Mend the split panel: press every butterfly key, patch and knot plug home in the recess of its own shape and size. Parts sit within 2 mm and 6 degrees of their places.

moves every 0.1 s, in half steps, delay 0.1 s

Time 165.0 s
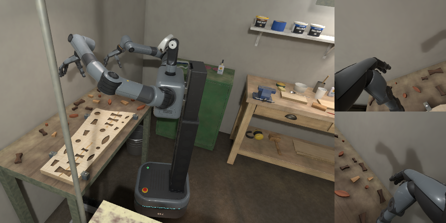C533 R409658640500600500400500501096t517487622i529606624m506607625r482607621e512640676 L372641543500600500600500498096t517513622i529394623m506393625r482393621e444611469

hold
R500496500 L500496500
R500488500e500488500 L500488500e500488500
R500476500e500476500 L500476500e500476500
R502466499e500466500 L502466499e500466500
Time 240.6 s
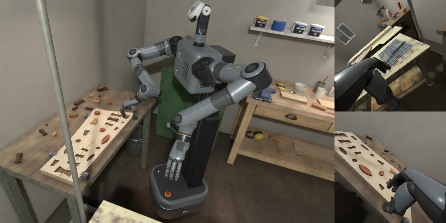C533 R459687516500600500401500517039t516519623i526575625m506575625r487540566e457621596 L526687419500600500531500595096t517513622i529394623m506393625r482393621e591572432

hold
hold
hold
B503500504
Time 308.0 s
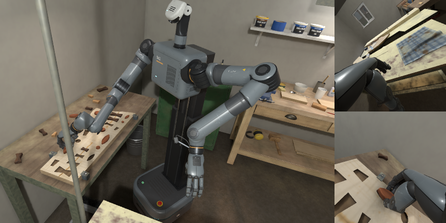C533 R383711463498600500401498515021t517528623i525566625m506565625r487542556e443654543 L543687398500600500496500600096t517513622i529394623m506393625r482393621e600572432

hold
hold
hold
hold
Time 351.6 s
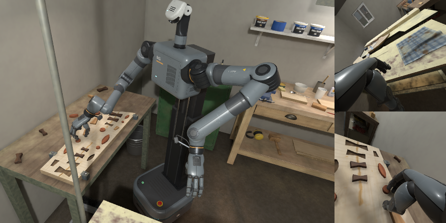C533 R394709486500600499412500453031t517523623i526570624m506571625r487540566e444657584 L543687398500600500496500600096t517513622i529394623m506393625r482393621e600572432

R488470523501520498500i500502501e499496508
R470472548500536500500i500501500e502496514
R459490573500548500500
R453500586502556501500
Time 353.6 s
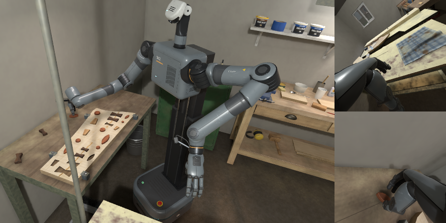C533 R359711549500600500459500591032t517523623i526572624m506571625r487540566e444659577 L543687398500600500496500600096t517513622i529394623m506393625r482393621e600572432

R500500500
hold
hold
hold
R500510500
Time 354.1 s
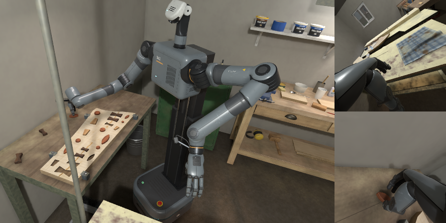C533 R359712549500600499460501592032t517523623i526572624m506571625r487540566e444659577 L543687398500600500496500600096t517513622i529394623m506393625r482393621e600572432

R500520500t500502500i500498500m500497500
R500524500t500508500i499492500m500492500
R500522500t500511500i499489500m500489500
R500516500t500503500i500499500m500499500
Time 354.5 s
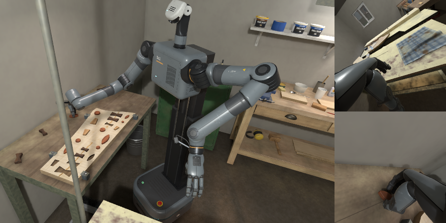C533 R359716549500600499460501592024t517527623i525567625m506567625r487540566e444659576 L543687398500600500496500600096t517513622i529394623m506393625r482393621e600572432

R500508500i500499500m500499500
Rt501502499i500498499m500498499
Rt501508498i499494499m500494498r500500498
Rt501513497i499492499m500493498r500500497
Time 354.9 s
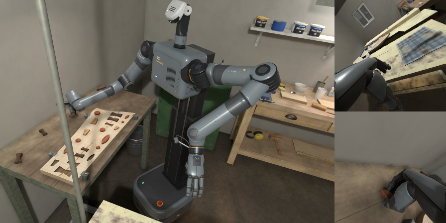C533 R359717549500600499460501592019t517529623i525564624m506564625r487540566e445659576 L543687398500600500496500600096t517513622i529394623m506393625r482393621e600572432

Rt501513497i499494499
Rm500494498r500500497
Ri500493498r500500497
hold
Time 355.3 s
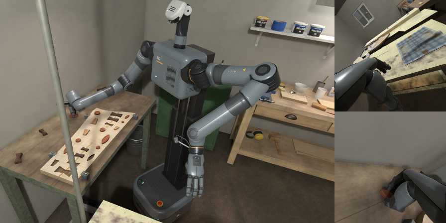C533 R359717549500600499460501592016t517530623i525563625m506563624r487540563e445659576 L543687398500600500496500600096t517513622i529394623m506393625r482393621e600572432

Rr500500497
R500494500500498500500
R503468499
R505444494500496500500r500501498e496496518
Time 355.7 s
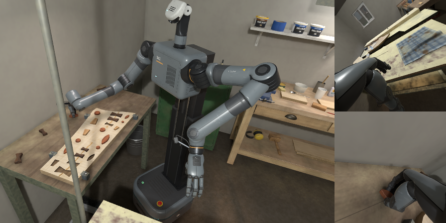C533 R359716549500600499459501591016t517530623i525563625m506562624r487540560e445659576 L543687398500600500496500600096t517513622i529394623m506393625r482393621e600572432

R519440467500488500500e499498513
R536448439500484500500
R549470419500482500500r500501498
R553490410501482498500
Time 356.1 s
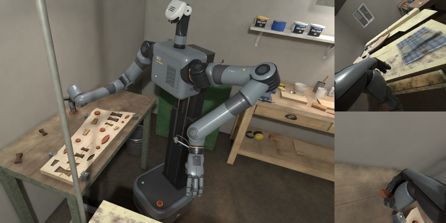C533 R364704540499600499451500587016t517530623i525563625m506562624r487541558e445660578 L543687398500600500496500600096t517513622i529394623m506393625r482393621e600572432

R555500406501482498500
R556500409500482500500e510508467
R556500409500482500500e508506468
R556500409498480499500e508504462
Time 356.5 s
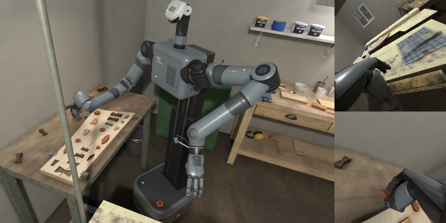C533 R377704519500600500439500579016t517530623i525563625m506562624r487542556e448662571 L543687398500600500496500600096t517513622i529394623m506393625r482393621e600572433

R556500409498480499500e510504458
R556500409500480500500
R554500408500480500500
R554500408498480499500
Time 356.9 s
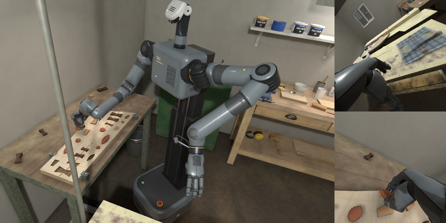C533 R389704499500600500428500569016t517530623i525563625m506562624r487542556e450663562 L543687398500600500496500600096t517513622i529394623m506393625r482393621e600572432

R556500409498480499500
R556498409500480500500e507490446
R556500409500482500500e506486443
R554500408498482499500e511486441
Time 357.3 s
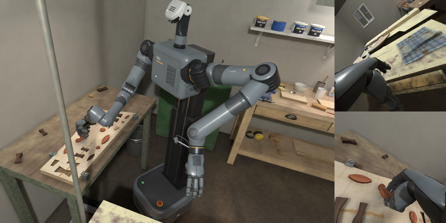C533 R401704478500600500418500557016t517530623i525563625m506562624r487542556e453662550 L543687398500600500496500600096t517513622i529394623m506393625r482393621e600572432

R556500409498482499500e514484438
R555500411500484500500e515480437
R548502421500486500500
R540506435498488499500e508476453
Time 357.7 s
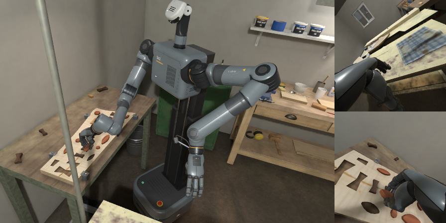C533 R414704458500600500412500547016t517530623i525563625m506562624r487542556e456658536 L543687398500600500496500600096t517513622i529394623m506393625r482393621e600572432

R523516462498492499500e495482476
R508526488498496499500e494494493
R500520500
R499506502500498500500
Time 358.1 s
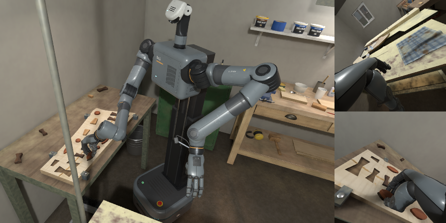C533 R418708451500600500409500542016t517530623i525563625m506562624r487542556e456654530 L543687398500600500496500600096t517513622i529394623m506393625r482393621e600572432

hold
hold
hold
hold
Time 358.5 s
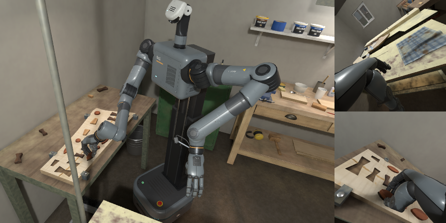C533 R418708451500600500409500541016t517530623i525563625m506562624r487542556e456654530 L543687398500600500496500600096t517513622i529394623m506393625r482393621e600572432

hold
R499504502498496499500
R500508500497494501500
R500510500499496502500
R498508499
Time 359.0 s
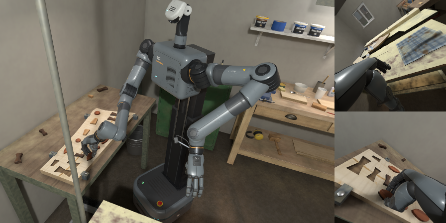C533 R418709451500600499408501539016t517530623i525563625m506562624r487542556e456655531 L543687398500600500496500600096t517513622i529394623m506393625r482393621e600572432

R498508499
R500508500
hold
hold
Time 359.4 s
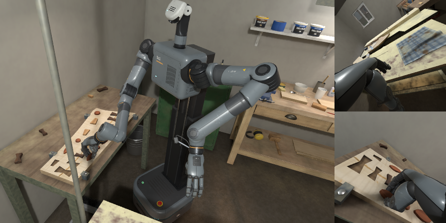C533 R418711451500600499408500539016t517530623i525563625m506562624r487542556e456655531 L543687398500600500496500600096t517513622i529394623m506393625r482393621e600572432

hold
hold
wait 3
R500500500t500506499i500496499m500497499
R500502500t500501500i500499500m500499500
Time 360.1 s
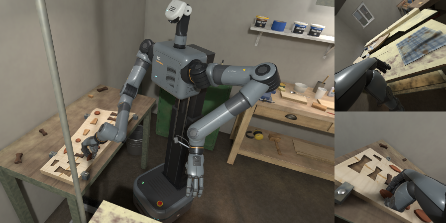C533 R418711451500600499408500539016t517530623i525563625m506562624r487542556e456655531 L543687398500600500496500600096t517513622i529394623m506393625r482393621e600572432

R500500500t500499500i500501500m500501500
Rt500499500i500502500m500502500
R500496500t500498500i500503500m500503500
R500494500t500497500i500503500m500503500
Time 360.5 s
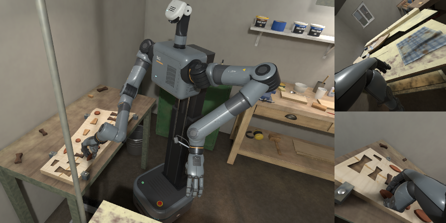C533 R418712451500600499408500539020t517528624i525565625m506564625r487542556e456655531 L543687398500600500496500600096t517513622i529394623m506393625r482393621e600572432

R500486500t500496500i500504500m500504500
R503482499t500497500r500499504
R513484495r500499505
R524490491501500498500r500500507e499496493
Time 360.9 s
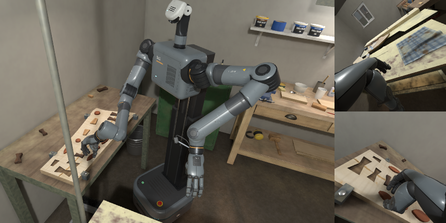C533 R418709451500600499408500539027t516525624i525569625m506568625r487542558e456655531 L543687398500600500496500600096t517513622i529394623m506393625r482393621e600572432

R522498490r500499506e494494493
R513508495r500499505e495494496
R505514498e499496497
R502516501
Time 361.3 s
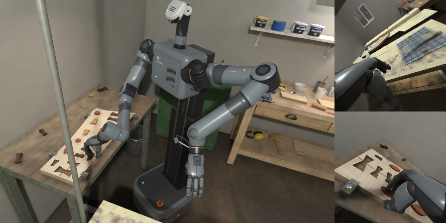C533 R422709449500600499408501539028t516525624i526569625m506569625r487540565e456654530 L543687398500600500496500600096t517513622i529394623m506393625r482393621e600572433

Rr500500501
R502508501
hold
hold
R503480508501492498500
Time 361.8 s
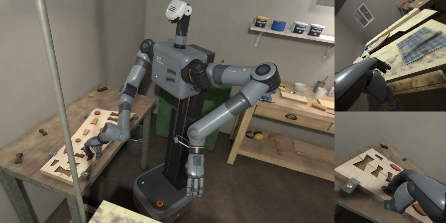C533 R422710449500600499408500539028t516525624i526569625m506569625r487540567e456654529 L543687398500600500496500600096t517513622i529394623m506393625r482393621e600572432

R508452517501484498500
R517440536501476498500
R529444559501468498500
R534448570500464500500e475524590
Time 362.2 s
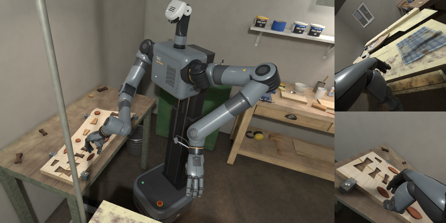C533 R424702453501600500404501528028t516525624i526569625m506569625r487540567e453657537 L543688398500600500496500600096t517513622i529394623m506393625r482393621e600572432

R535452568500464500500e475514585
R533456563502468501500e480508574
R528462554503474499500
R517478531503486499500
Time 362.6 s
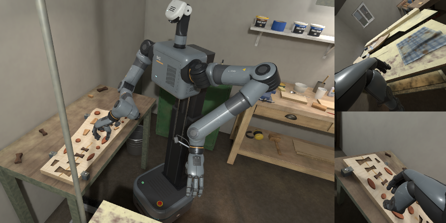C533 R432690468500600499400500502028t516525624i526569625m506569625r487540567e448661556 L543687398500600500496500600096t517513622i529394623m506393625r482393621e600572432

hold
hold
hold
R500500500
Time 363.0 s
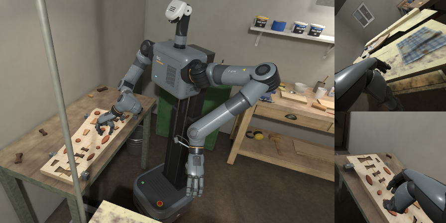C533 R434688472500600500400500496028t516525624i526569625m506569625r487540567e447661560 L543687398500600500496500600096t517513622i529394623m506393625r482393621e600572432

hold
B504500495
B514500481
B526499462
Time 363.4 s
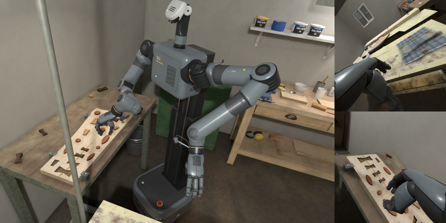C533 R434687472500600500400500496028t516525624i526569625m506569625r487540567e447661560 L542687398500600500497500600096t517513622i529394623m506393625r482393621e599572432

L489502495 B534498449
R486506497 L484502496 B535498449
R491504501 B528499462
B516500481
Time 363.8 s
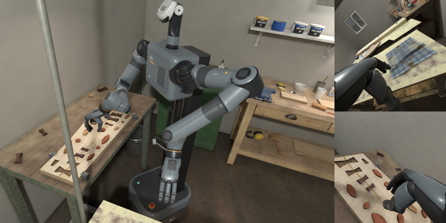C533 R414688478500600501400500510028t516525624i526569625m506569625r487540567e440661564 L511688390500600500510500599096t517513622i529394623m506393625r482393621e573572416

L517496506
R520490503
L512498501
hold
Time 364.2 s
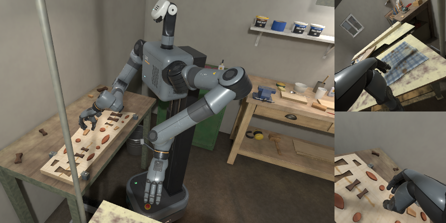C533 R410688480500600500401500513028t516525624i526569625m506569625r487540567e438661564 L504687389500600500514500599096t517513622i529394623m506393625r482393621e566572412

hold
R492504500
hold
hold
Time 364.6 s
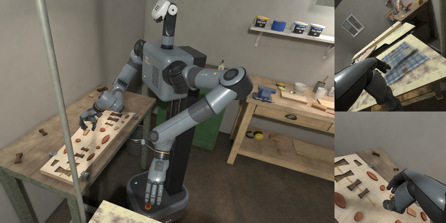C533 R409688479500600500401500513028t516525624i526569625m506569625r487540567e438661564 L503688388500600500513500599096t517513622i529394623m506393625r482393621e566572413

hold
R497502503
R486506530t500495500i500505500m500506500
R479508559500502500500t500489500i501511500m500511500
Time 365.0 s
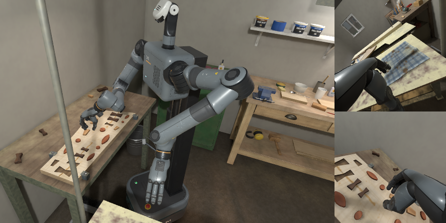C533 R410688480500600500401500513028t516525624i526569625m506569625r487540567e438661564 L504687389500600500513500599096t517513622i529394623m506393625r482393621e566572413

R475510584500504500500t500488500i501512500m500512500
R471510600500506500500e510490593
R470512604500506500500e512482600
R468514601500506500500e517476597
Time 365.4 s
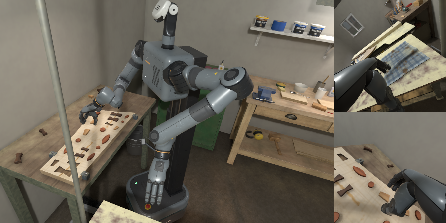C533 R404690497500600500401500516051t516513624i527581625m506580625r487540567e440660581 L504687389500600500514500599096t517513622i529394623m506393625r482393621e566572413

R466514603500506500500
R466512603500506500500
R468512603
R468514601502506500500e527452583
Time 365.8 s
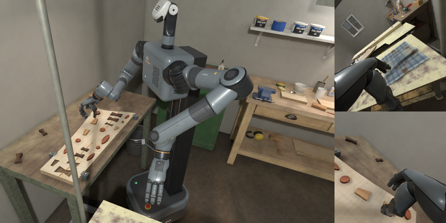C533 R397693520500600500402500520053t516512624i527582625m506581625r487540567e445654602 L504687389500600500514500599096t517513622i529394623m506393625r482393621e566572412

R468514601502508500500e526448577
R468514603500506500500e532446570
R468514603500506500500e535444565
R468512603500506502500e533442556
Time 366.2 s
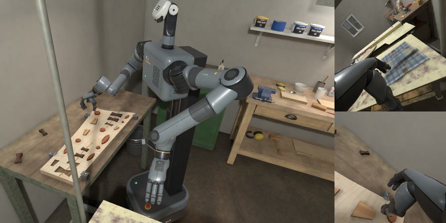C533 R390696542500600500403501524053t516512624i527582625m506581625r487540567e452643619 L504687389500600500513500599096t517513622i529394623m506393625r482393621e566572413

R468512603500506502500e531442547
R468512603502506500500e530448538
R468514603502506500500e529452532
R468514603500506500500e528456528
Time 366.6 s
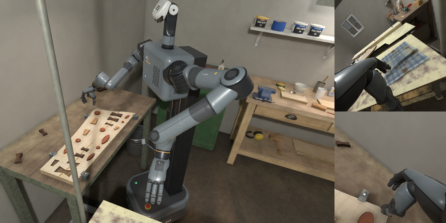C533 R383698565500600500404500528053t516512624i527582625m506581625r487540567e459630630 L504687389500600500514500599096t517513622i529394623m506393625r482393621e566572413

R468512603500508500500e525462523
R470512604e522466518
R470514604501506502500e517472513
R468514603501506502500
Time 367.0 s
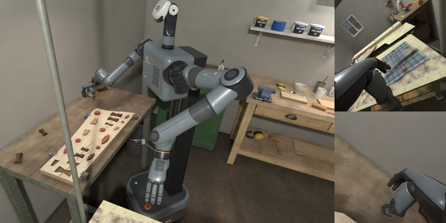C533 R375701588500600499405501532053t516512624i527582625m506581625r487540567e464621636 L504687389500600500513500599096t517513622i529394623m506393625r482393621e566572413

R468512603500506500500
R469514599500506500500
R472520586e496496501
R481526567502504500500e492502498
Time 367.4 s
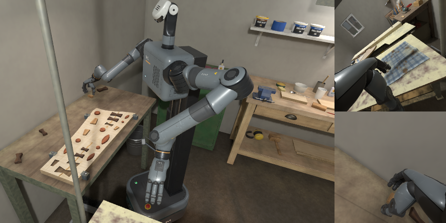C533 R368704610500600499407500536053t516512624i527582625m506581625r487540567e466617637 L504687389500600500514500599096t517513622i529394623m506393625r482393621e566572412

R489530536
R495530511
R500518500
hold
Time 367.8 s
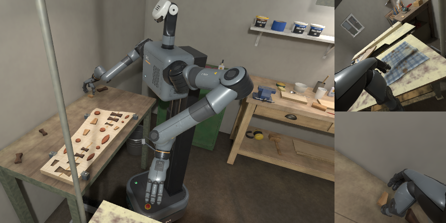C533 R365710620500600499407500538053t516512624i527582625m506581625r487540567e464620636 L504687389500600500514500599096t517513622i529394623m506393625r482393621e566572413

R502500499
hold
hold
hold
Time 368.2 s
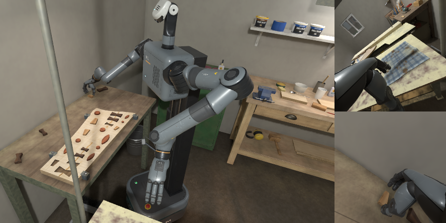C533 R365711620500600500408500538053t516512624i527582625m506581625r487540567e465621636 L504687389500600500513500599096t517513622i529394623m506393625r482393621e566572413

hold
R500510502500500502500
R501520502500500506500t500504500i500497500m500497500
R502526500t500506500i499492500m500491500
R500524500i499489500m500489500
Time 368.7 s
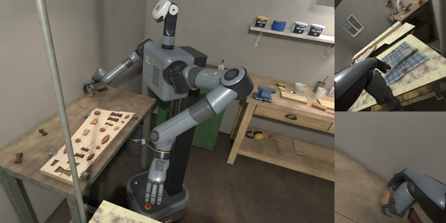C533 R365713620497600500408498538052t516512624i527581625m506581625r487540567e466623635 L504687389500600500514500599096t517513622i529394623m506393625r482393621e566572413

R498516500t500505500i499494500m500495500
Rt500504500i500495500m500496500
R500502500t501503499i500498499m500499499
Rt501507499i500495499m500496499r500500498
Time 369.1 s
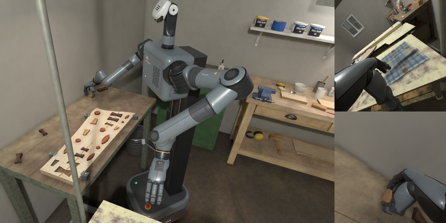C533 R365717620497600500408497538039t516517624i526573625m506573625r487540567e466627634 L504687389500600500514500599096t517513622i529394623m506393625r482393621e566572413

Rt501512498i499493498m500494498r500500497
Rt501513498
Rt501514498i499491499m500494499r500500497
Rr500500497
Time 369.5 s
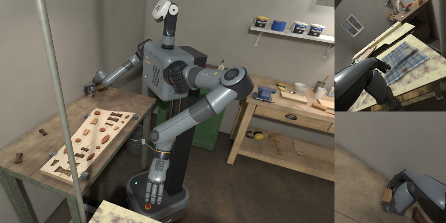C533 R365717620497600500408497538034t516520623i526573625m506568623r487540564e466627634 L504687389500600500514500599096t517513622i529394623m506393625r482393621e566572413

Ri499489498m500498500
Rr500500497
Rt502511498i499490498
Ri499491498r500500497
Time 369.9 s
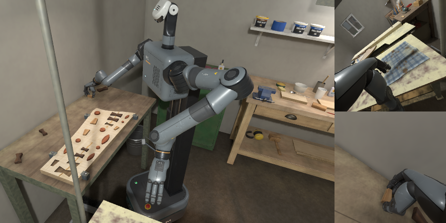C533 R365717620497600500408497538033t516520623i526572625m506567624r487540560e466627634 L504687389500600500514500599096t517513622i529394623m506393625r482393621e566572413

Rt503510499i499492499m500500499r500501497
Rt503509499m500501500
hold
Ri499491498r500501499
